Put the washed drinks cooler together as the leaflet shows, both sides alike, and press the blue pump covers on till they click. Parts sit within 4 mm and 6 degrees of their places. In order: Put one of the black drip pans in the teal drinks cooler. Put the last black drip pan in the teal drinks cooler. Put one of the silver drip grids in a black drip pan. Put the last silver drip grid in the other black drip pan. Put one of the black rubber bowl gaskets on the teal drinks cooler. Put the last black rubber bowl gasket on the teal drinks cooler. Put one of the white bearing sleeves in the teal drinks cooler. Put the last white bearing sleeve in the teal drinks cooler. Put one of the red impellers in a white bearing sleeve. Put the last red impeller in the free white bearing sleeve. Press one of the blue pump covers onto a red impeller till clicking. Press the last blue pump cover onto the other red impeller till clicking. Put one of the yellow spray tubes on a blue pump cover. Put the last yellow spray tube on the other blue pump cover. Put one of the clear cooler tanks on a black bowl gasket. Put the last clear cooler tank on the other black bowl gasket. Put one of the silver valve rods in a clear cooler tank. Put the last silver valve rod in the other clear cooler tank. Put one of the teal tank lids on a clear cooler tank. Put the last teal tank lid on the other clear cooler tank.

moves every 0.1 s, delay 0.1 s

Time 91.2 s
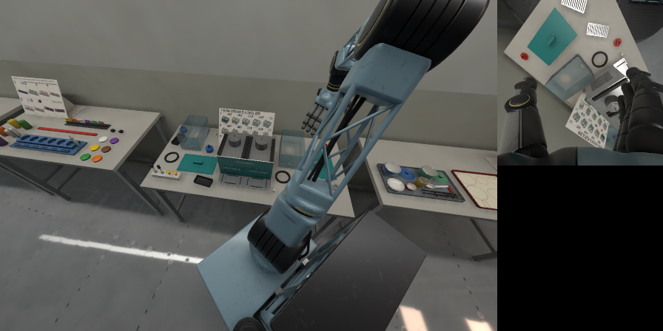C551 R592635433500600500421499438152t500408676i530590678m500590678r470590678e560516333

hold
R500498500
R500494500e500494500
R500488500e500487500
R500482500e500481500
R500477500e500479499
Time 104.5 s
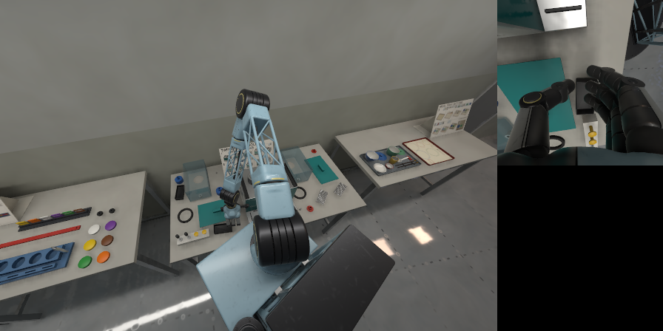C551 R474767354501600491511491401018t500478676i530520678m500519678r470519678e501595406

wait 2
R498499499500507500500
R496498497501516500500
R495498496500523500500
R494498495500527501500
R493497494500529501500
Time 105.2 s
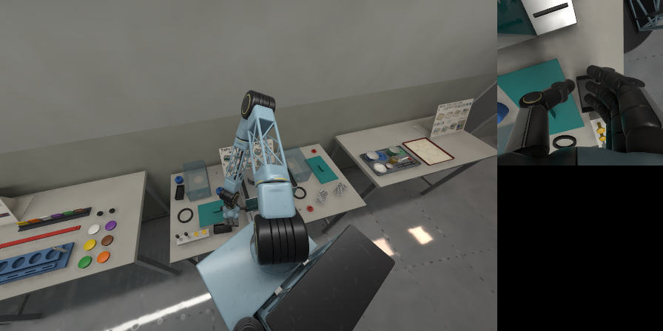C551 R472766353500600491490491401018t500478676i530520678m500519678r470519678e509598408

R494496494500530500500
R494497495500529500500
R494498494500529500500
R494497494500530501500
R494497495501530501500
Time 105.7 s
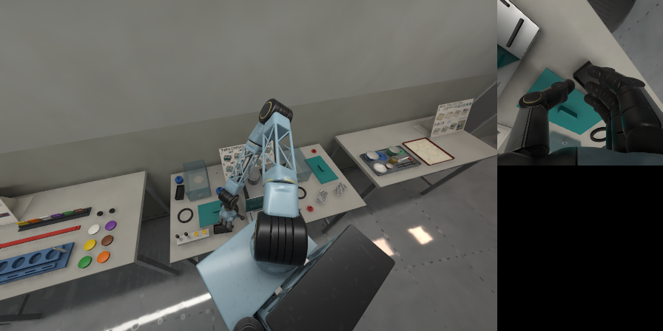C551 R469765350495600493439491421018t500478676i530520678m500519678r470519678e529611410

R493497494501529500500
R493497493500529500500e528533496
R493497494500529500500e528534495
R494497495500529500500e525536493
R493497494500529500500
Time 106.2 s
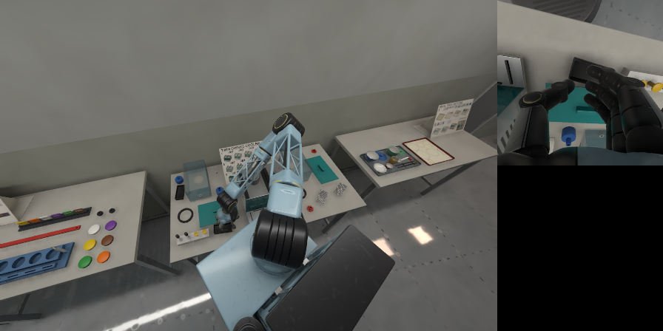C551 R465763347492600497406492466018t500478676i530520678m500519678r470519678e546628408

R492497493500529501500
R493497493501529500500
R494498494501530500500e512538490
R493498494500530500500e513540488
R493498494500529500500e510539488
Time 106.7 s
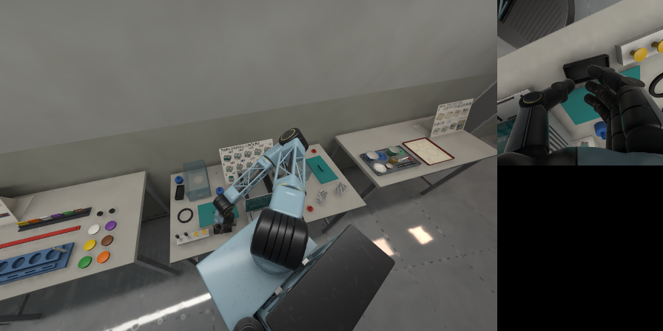C551 R461761344492600502403492521018t500478676i530520678m500519678r470519678e555647404

R493498494501529500500e505538488
R492498494501529500500e500534489
R492497494500529500500e489518497
R493497494500530500500e480504505
R493498494500530500500e478501506
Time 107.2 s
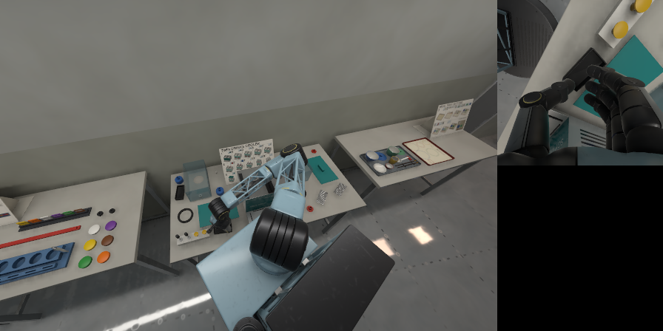C551 R457760341494600506428492569018t500478676i530520678m500519678r470519678e556665399

R492499494500529500500e474495509
R493505495500529500500e467489511
R493512495500527500500e465486512
R495519496500520500500e470492508
R497522497500512500500e477496505
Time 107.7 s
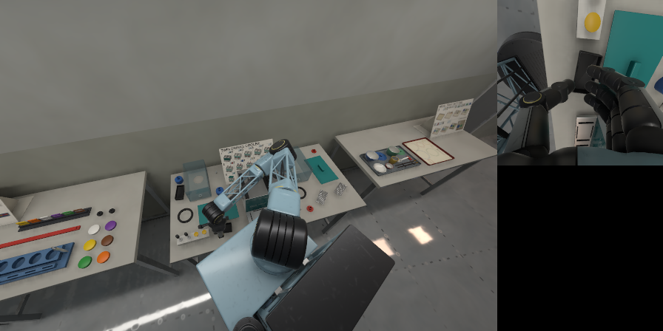C551 R454762338498600508475492597018t500478676i530520678m500519678r470519678e541661403

R499515499e488499502
Re496499500
R500500500
hold
hold
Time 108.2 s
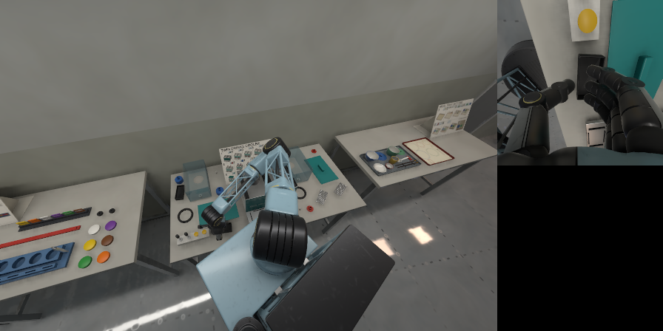C551 R453768338499600508486491599018t500478676i530520678m500519678r470519678e534660405

hold
hold
R501500500500501500500
hold
R500502500
R501513500e495502500
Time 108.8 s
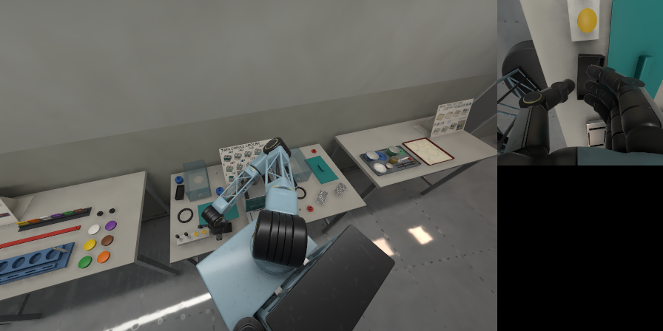C551 R453768338499600508486492599018t500478676i530520678m500519678r470519678e535661405

R502526500500501500500e484497503
R501530500e484500502
R500525500
R501514500
hold
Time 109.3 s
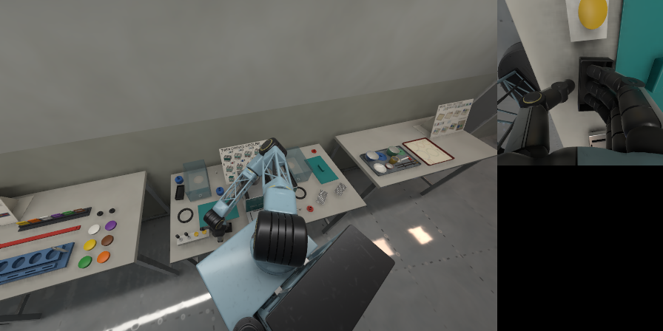C551 R453781338499600508487492599018t500478676i530520678m500519678r470519678e530663405

hold
R499500499
Rt500501500i500499500m500499500r500499500
R500500500t500504500i500496500m500496500r500496500
hold
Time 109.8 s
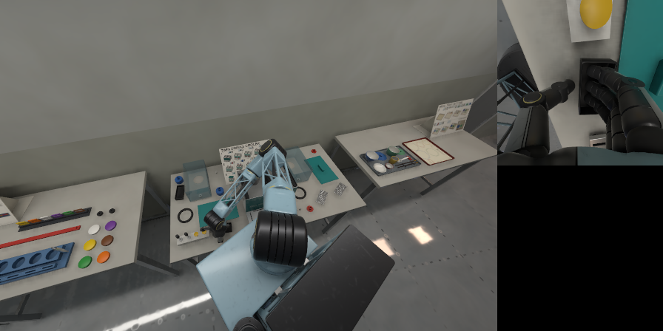C551 R453781338499600508487492599017t500479676i530519678m500519678r470519678e530663404

Rt500504500i500495500m500496500r500496500
Rt500504500i500495500m500496500r500496500
Rt500504500i500495500m500496500r500496500
Rt500504500i500495500m500495500r500495500
Rt500504500i500495500m500495500r500495500
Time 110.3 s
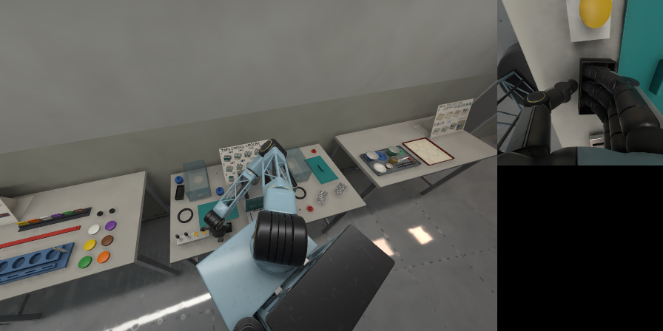C551 R453781338499600508487492599005t500485676i530512678m500513678r470513678e530663405

Rt500504500i500495500m500495500r500495500
Rt500499500i500499500m500501500r500500499
Rt500509496i500496498m500496498r500496498
R500500500t500519490i500491495m500491495r500491495
Rt500527485i500487493m500486493r500486494
Rt500525486i500487494m500487494
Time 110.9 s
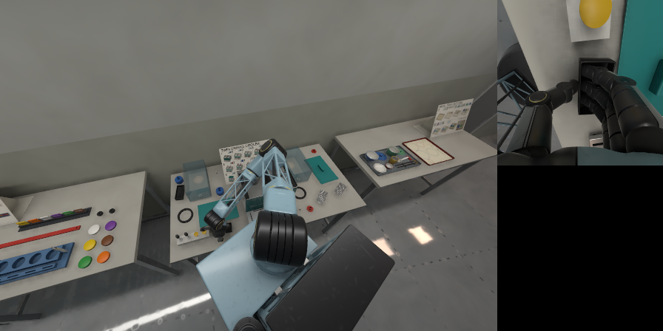C551 R453781338499600508487492599000t500488675i530509678m500509677r470510677e530663405

hold
R500499500t500524487
R500497500
R500490500
R500483500
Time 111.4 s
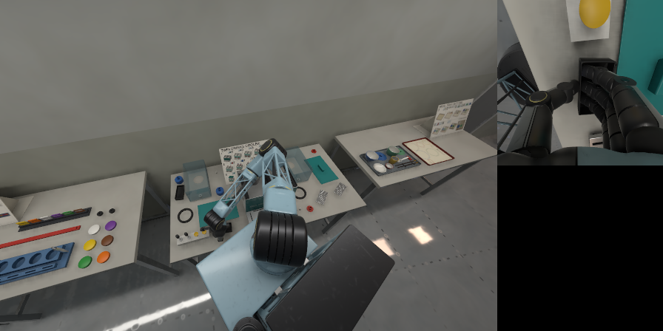C551 R453780338499600508487492599000t500489674i530508677m500509677r470509677e530662405

R500481500
R500483500
R500489500
hold
hold
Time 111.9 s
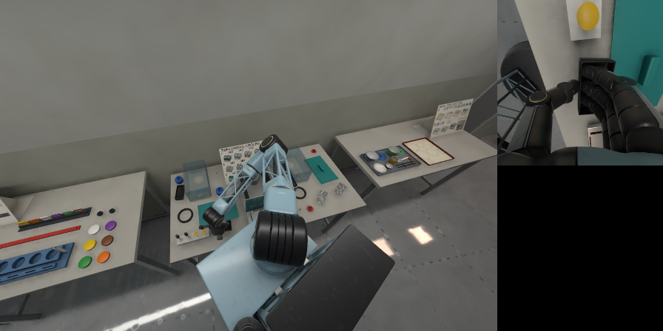C551 R453772338499600508487492599000t500489674i530508677m500509677r470509677e530657406

hold
R513498504500499500500
R528495509500498500500
R542492513500498500500
R549490515500497500500
R552490517500496500500e555464493
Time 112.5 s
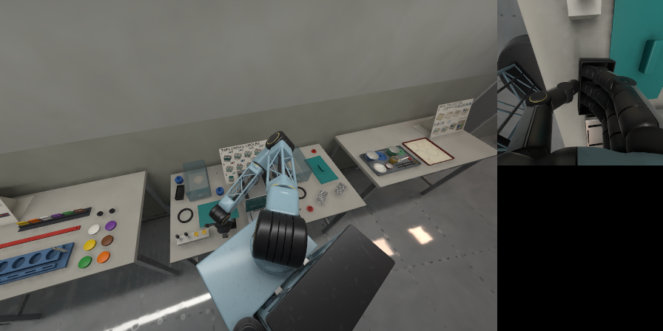C551 R464770341499600508485491599000t500489674i530508677m500509677r470509677e540650406

R554490517500497500500e556461489
R555490516500497499500
R554491517500497499500
R554492517500497500500
R554494518500497500500
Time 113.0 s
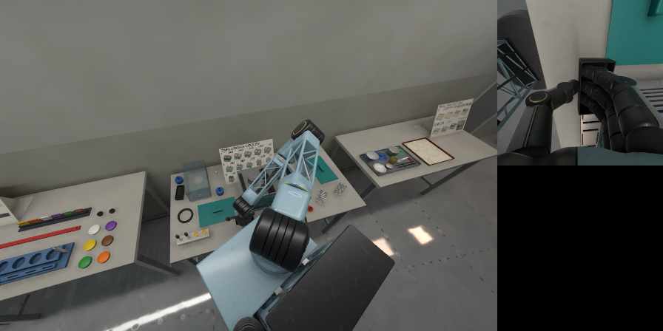C551 R493765350498600509479491597000t500489674i530508677m500509677r470509677e569628400

R550501518499497499500
R542509518500497499500
R526517513e515496491
R512520507e505511498
R502514503e499511502
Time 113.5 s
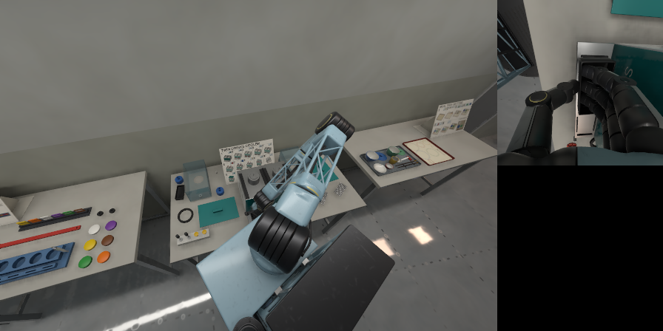C551 R516768359497600509474491596000t500489674i530508677m500509677r470509677e587613390

R500505501
hold
hold
hold
R499504502
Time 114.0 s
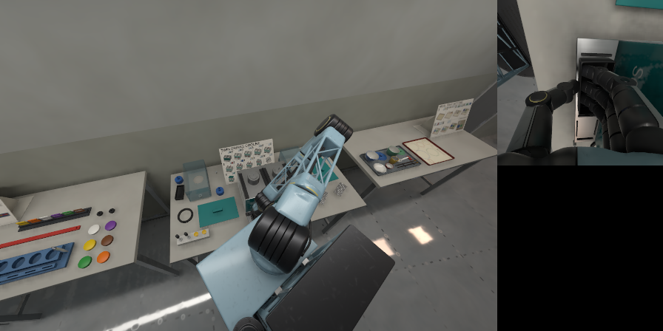C551 R517771360498600509474491596000t500489674i530508677m500509677r470509677e587616391

R499507504500501500500
R499509504
R499508503
R500508502
R500507501
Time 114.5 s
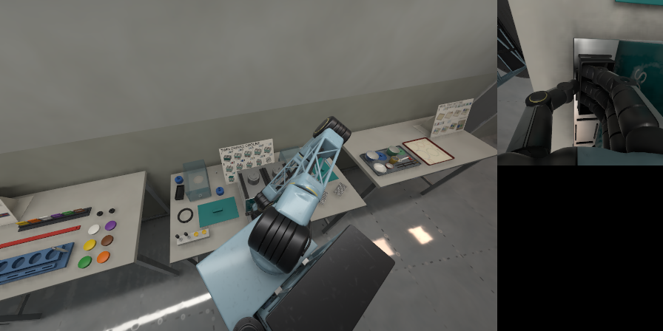C551 R517775361498600508474491596000t500489674i530508677m500509677r470509677e587619391

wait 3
R500502500t500512494i500493497m500494497r500493497
Rt500500501i500499500m500499500r500499500
Rt500499500i500501500m500501500r500501500
hold
Rt500500499i500501500m500501500r500501500
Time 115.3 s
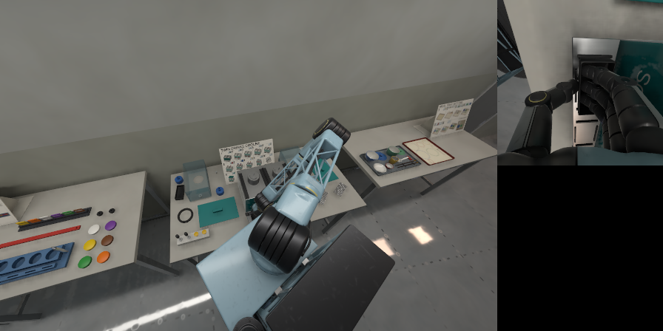C551 R517776362498600509474491596000t500487675i530510678m500510677r470510677e587621391

Rt500499500i500501500m500501500r500501500
Rt500495500i500506500m500506500r500506500
Rt500491500i500511500m500508500r500510500
Rt500490501i500513501m500508501r500511501
Rt500495501i500511501m500507501r500510501
Ri500508501m500506501r500507501
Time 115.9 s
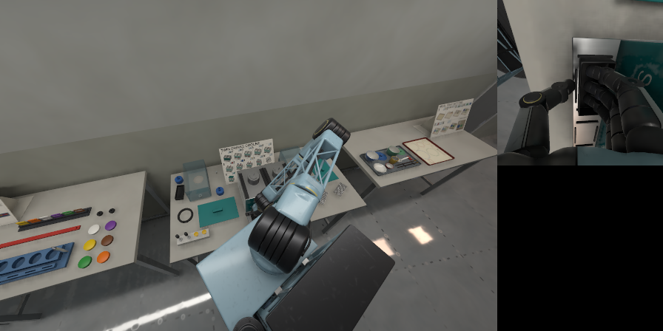C551 R517777362498600509474491596016t500478675i530520677m500517677r470520677e587621391

Rm500505501
R500492500i500502501m500504501
R499477499i500500501r500500501
R489465494500503500500i500496500m500499500r500497500e493473502
R473462486500509500500i500495500m500497500r500495500
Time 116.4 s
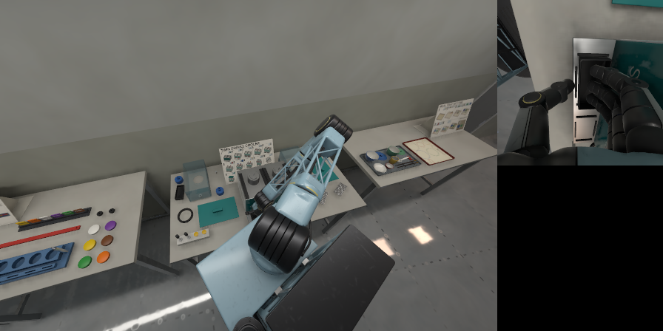C551 R516770361498600509475491596022t500478676i530525679m500523678r470525678e587617391

R457469481499513500500
R445479482499516500500i500497500
R438486489500518500500
R436489497500519500500
R436490507500519500500
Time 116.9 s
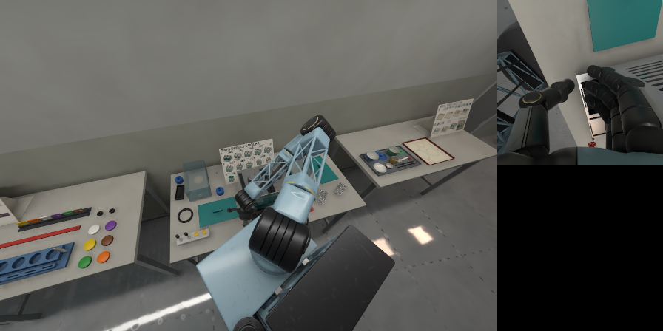C551 R490757354500600508503492600019t500478676i530520678m500520678r470520678e575622398

R438490515500518500500
R439490521500518500500
R440490525501517501500
R441490527501517501500
R442491527500517501500e460511507
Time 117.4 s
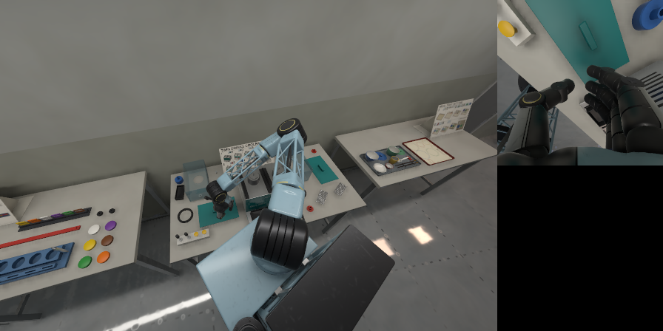C551 R457751364503600508536491593019t500478676i530520678m500520678r470520678e550633407

R442491527500517501500e460513505
R441491526500517501500e458512504
R441491525501517500500e455508504
R441491525501518500500e454507502
R441491525501518501500e456507500
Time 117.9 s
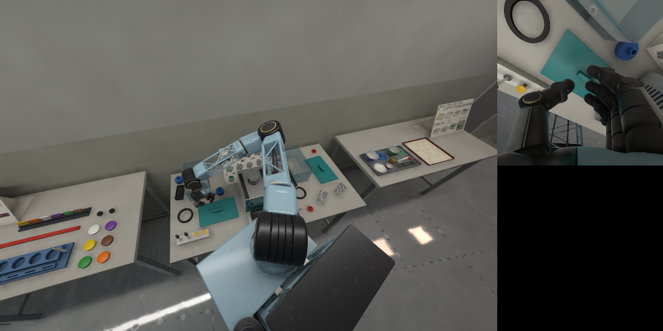C551 R422746380507600506567491574019t500478676i530520678m500520678r470520678e521639410

R442490525501517501500e455506498
R442491526501517501500e454505496
R441492527501517501500e453504494
R442497528501517501500e451508491
R443504529501518501500e452509489
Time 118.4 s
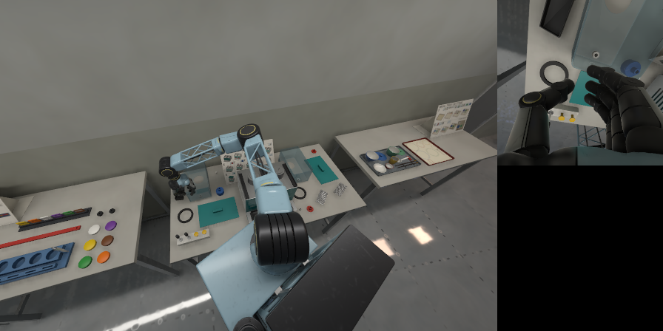C551 R393742393508600503586491550019t500478676i530520678m500520678r470520678e500641408

R446513530501518501500e452511486
R451521531501517501500e453517483
R456529529502516501500e457521480
R464538527502514501500e459524478
R472542522502511501500e465525477
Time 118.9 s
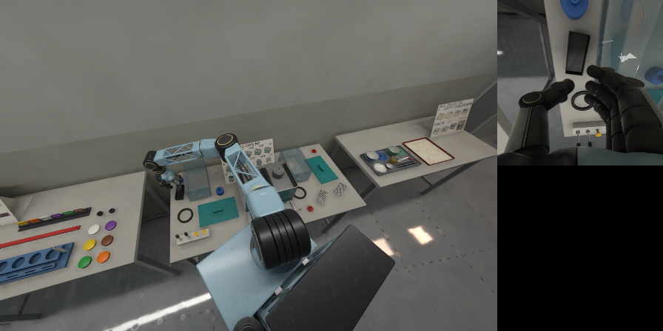C551 R366752408509600500597491520019t500478676i530520678m500520678r470520678e473649399

R482538515502507502500e476522482
R491529508502504502500e487517488
R498514504
R500504501
hold
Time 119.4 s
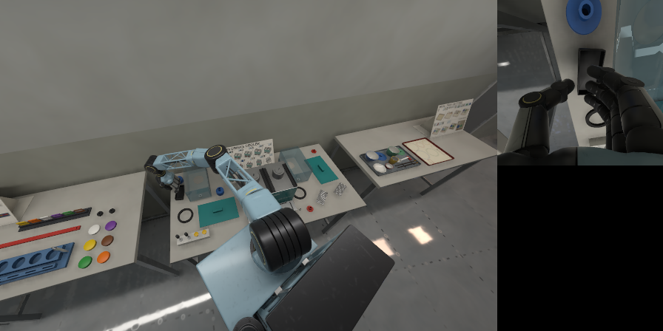C551 R360767414509600500599491510019t500478676i530520678m500520678r470520678e460660390

hold
hold
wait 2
R501499501
hold
R501500501
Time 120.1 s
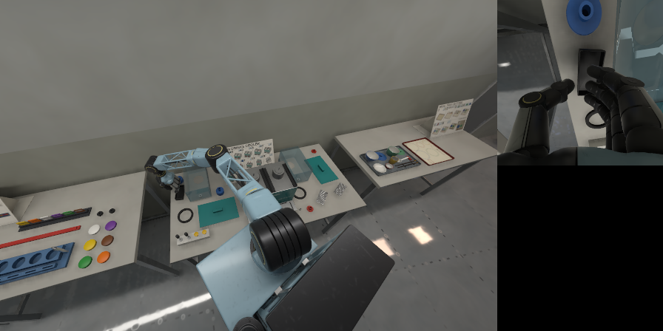C551 R360767414508600501599492511019t500478676i530520678m500520678r470520678e461660391

hold
hold
hold
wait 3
R500509499
R500520498500500499500
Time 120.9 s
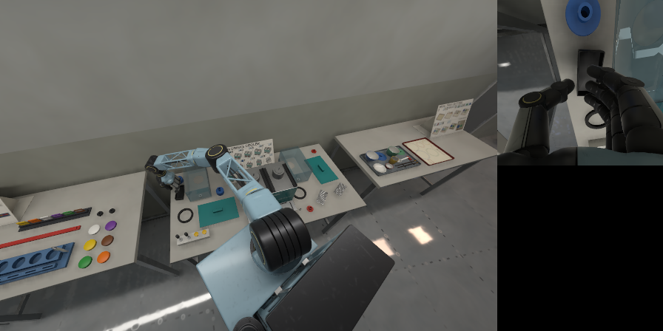C551 R360768414508600501599492511019t500478676i530520678m500520678r470520678e461660391

R500526497
R500525498e494515491
R500521498e496514492
R500516499e497510494
R500508500
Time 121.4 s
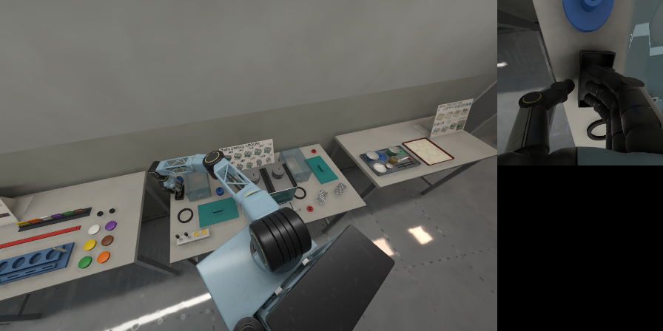C551 R360780413509600500599491511019t500478676i530520678m500520678r470520678e457666386

R500503499
hold
hold
Rt500502500i500497500m500498500r500498500
Rt500505500i500494500m500495500r500495500
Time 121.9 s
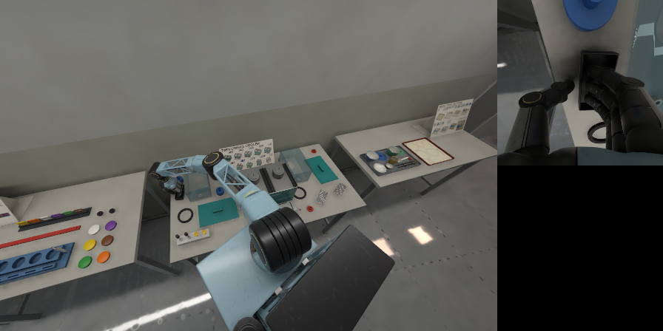C551 R360781413509600501599491511019t500478676i530520678m500520678r470520678e457667386

Rm500495500r500495500
Rt500505500i500494500m500495500r500495500
R501500501t500505500i500494500m500494500r500495500
Rt500505500i500494500m500495500r500495500
Rt500505500i500494500m500494500r500495500
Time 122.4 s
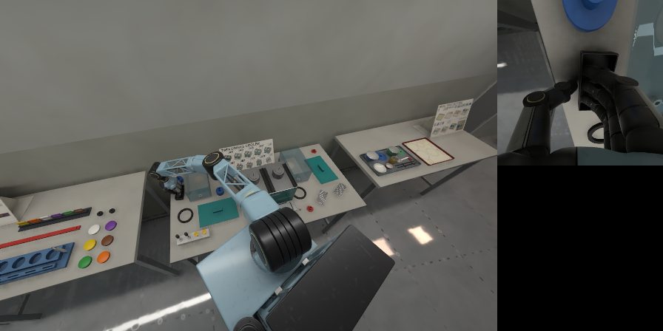C551 R360782413509600501599491511005t500484676i530511679m500513678r470513678e457667386

Rt500505500m500495500r500494500
Rt500504498i500496498m500497499r500497499
Rt500515493i500492496m500493496r500493496
R500500500t500524486i500487493m500488493r500488493
R500499500t500527485i500486493m500487493r500487493
R500496500i500485493m500486494r500486494
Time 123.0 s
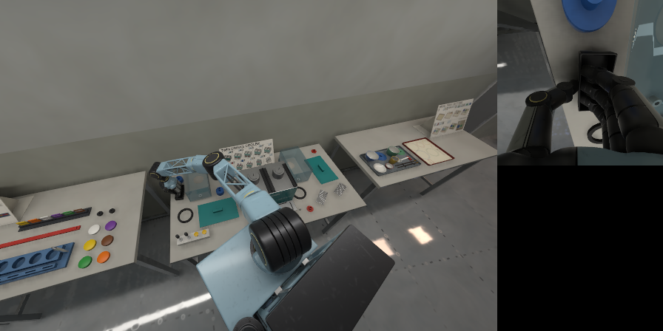C551 R360781413509600501599491511000t500488675i530507678m500508677r470509677e457667386

R500489500
R500482500
R500480500
R500483500
R500490500
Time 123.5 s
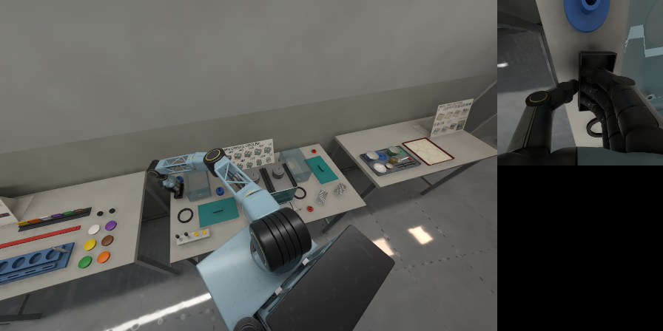C551 R360775413509600501599491511000t500488675i530507678m500508678r470509677e459663388

hold
hold
hold
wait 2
R500499499
hold
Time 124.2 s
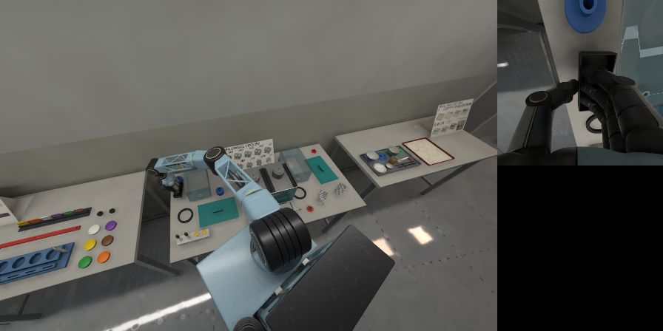C551 R360773413509600501599491511000t500488675i530507678m500508678r470509677e459662389

hold
R500500500
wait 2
Re497494501
R499500499e493484501
Re490478501
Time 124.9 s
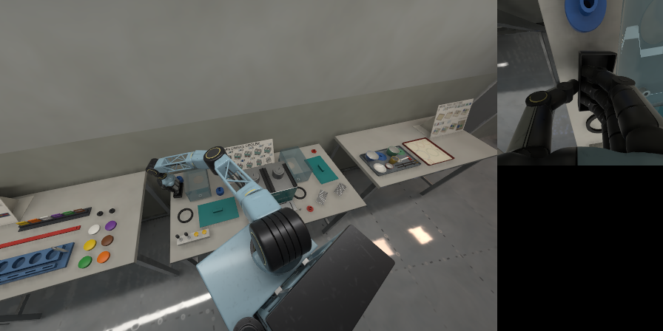C551 R360773413509600501599491511000t500488675i530507678m500508678r470509677e459661389

R500499500e490477501
Re490478500
Re488478498
Re488479497
Re487480496
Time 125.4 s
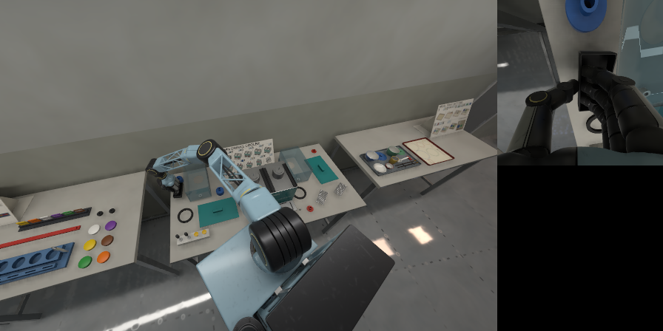C551 R359773412509600501599491511000t500488675i530507678m500508678r470509678e453649389

Re486481495
R500499500e487481494
Re487485494
Re487485493
Re486485492
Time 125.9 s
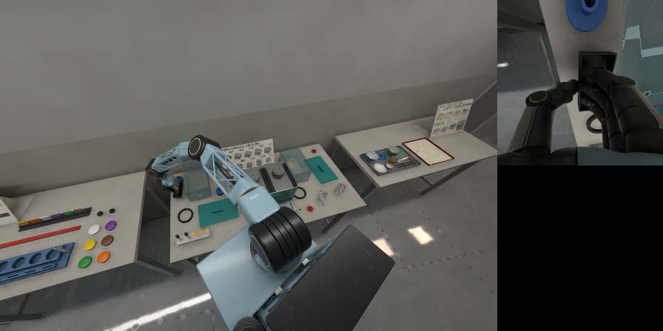C551 R360773412509600501599491511000t500488675i530507678m500508678r470509678e446639387

Re485484490
R500499499e485486490
Re486488490
Re486488489
Re484488487
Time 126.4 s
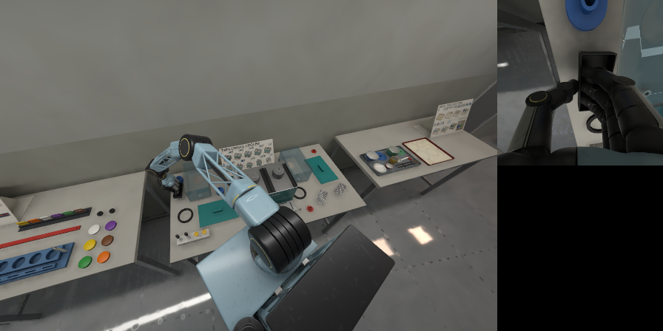C551 R360773412509600501599491511000t500488675i530507678m500508678r470509678e439631382

R500499501e486489487
R500499500e486492488
R501500500e486492487
R500500500e486493486
R500498501
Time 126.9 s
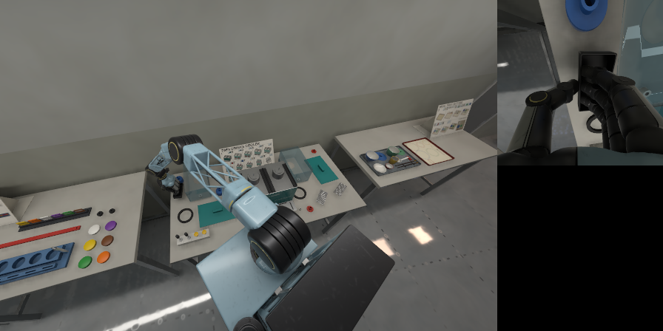C551 R360773412509600501599491511000t500488675i530507678m500508678r470509678e431626375

R500500499
Re483494483
Re479494477
R498498499e483495481
R502499501e488498485
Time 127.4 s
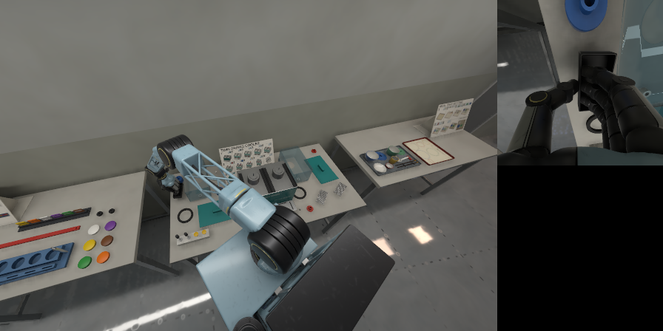C551 R359772412509600501599491511000t500488675i530507678m500508678r470509678e424622368

Re487499485
Re488501485
Re489499486
R501501499e489502485
Re488502484
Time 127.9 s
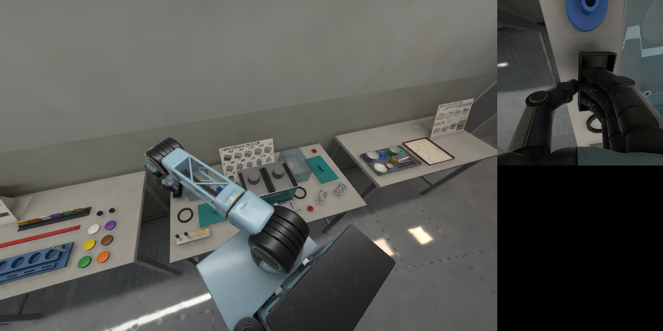C551 R360772412509600501599491511000t500488675i530507678m500508678r470509678e418622360

R501496498501499499500
R500481493501497499500e493479488
R502466487500495500500e495460487
R506455482500493500500e499445487
R512450480500491499500e503440488
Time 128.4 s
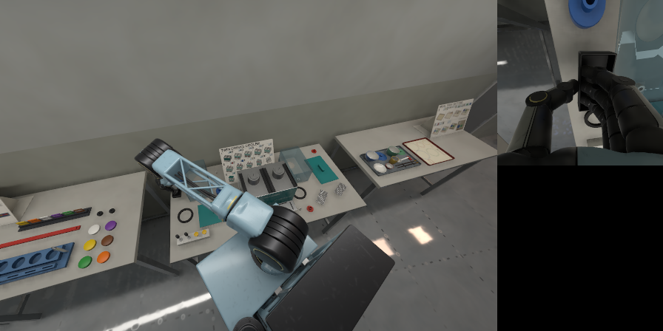C551 R360765409509600502599491515000t500488675i530507678m500508678r470509678e414614353

R520450481500490499500e508438489
R527453482499490499500e513440491
R535457484499489499500
R544460484499487499500
R553465486500486499500
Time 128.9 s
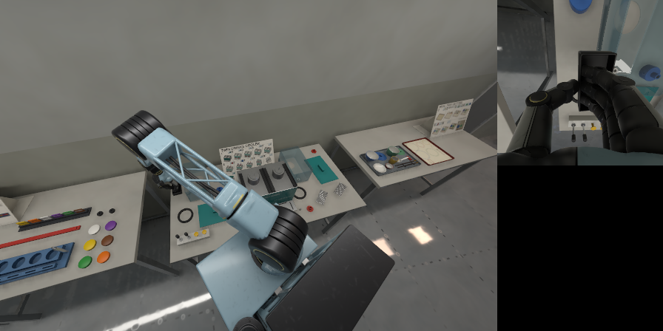C551 R372740400508600504594491533000t500488675i530507678m500508678r470509678e419580347

R559471489500487499500
R561477491499487499500
R562481492499487499500
R564485493499487498500
R565487494499488498500
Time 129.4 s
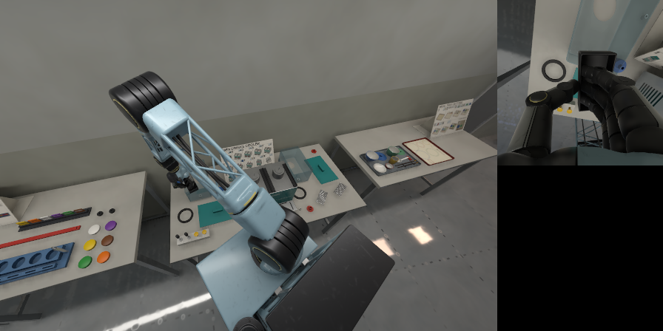C551 R403725394506600506583491555000t500488675i530507678m500508678r470509678e436554347

R564489496500488499500
R565490498500488499500
R566491499499488499500
R565491500499488499500
R565492500500488500500
